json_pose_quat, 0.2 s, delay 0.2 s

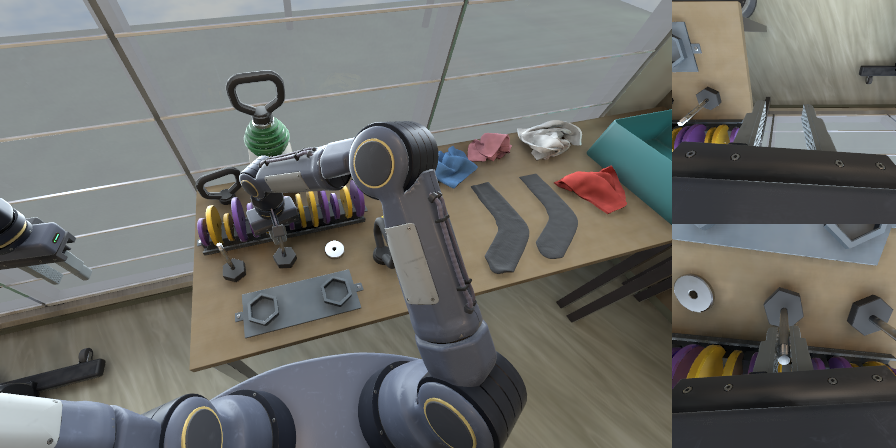R 493 70 120, 0 -1 -100, -29 96 0, 12. L 360 434 281, 0 0 -100, 0 100 0, 40. Base. Camera 46 -10 756, 59 -10 -80, -16 -99 0
{"right": {"position": [0.493, 0.070, 0.120], "rotation": [0.002, 0.147, -0.989, 0.002], "gripper": 0.012}, "left": {"position": [0.360, 0.434, 0.281], "rotation": [0.002, 0.000, -1.000, 0.002], "gripper": 0.040}, "base": [0.000, 0.000, 0.000]}

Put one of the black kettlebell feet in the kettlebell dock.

{"right": {"position": [0.452, 0.028, 0.162], "rotation": [0.001, 0.096, -0.995, -0.001], "gripper": 0.000}, "left": {"position": [0.396, 0.366, 0.254], "rotation": [0.003, 0.004, -1.000, 0.003]}}
